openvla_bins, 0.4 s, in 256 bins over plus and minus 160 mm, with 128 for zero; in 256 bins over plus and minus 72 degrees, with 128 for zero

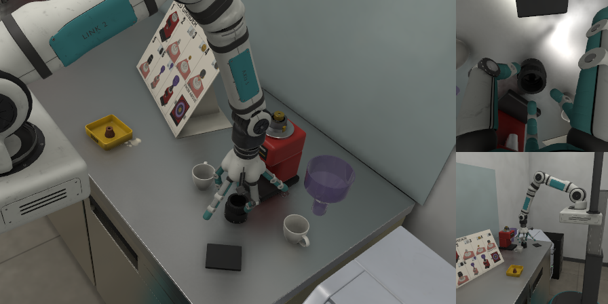R 28 110 1249, -10 75 66, -49 -61 62, 70, tips 0 -43 147, 112 -37 130, 25 35 147, -25 35 147, -113 -37 129. Base. Camera 975, 9 -75 -66

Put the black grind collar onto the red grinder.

127 139 138 128 128 128 87 128 135 128 128 128 128 125 124 128 131 124 128 128 128 128 128 128 128
